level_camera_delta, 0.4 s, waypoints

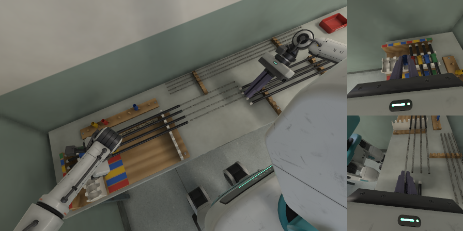R 265 706 382, -59 69 -42, -40 21 89, 6. L -389 679 60, -63 73 -27, -40 0 92, 16. Base. Camera 775, -7 92 38, 100 8 0

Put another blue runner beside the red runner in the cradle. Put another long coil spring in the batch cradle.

R498501499500500500494 L500501500500500500496 B499500500
